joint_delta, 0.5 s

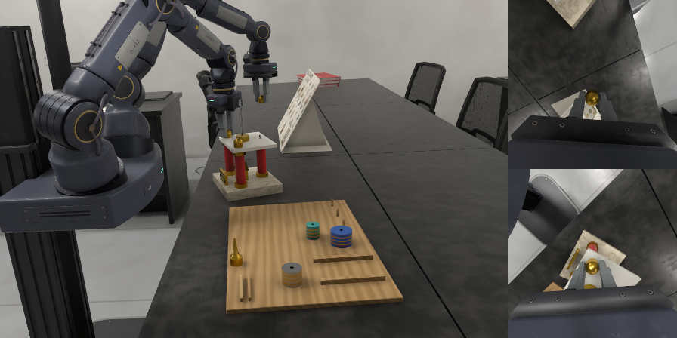R joints -56 61 -3 77 -11 60 97, 355 210 163, 0 0 -100, 59 81 0, 25. L joints 9 26 -22 82 -9 64 33, 463 450 222, 0 0 -100, -85 52 0, 25. Torso joints 504. Base. Camera 480 -1149 483, -4 95 -31, 100 2 -6

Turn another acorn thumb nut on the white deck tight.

R424512372501631491999475 L500500500501500499500494 B500500500
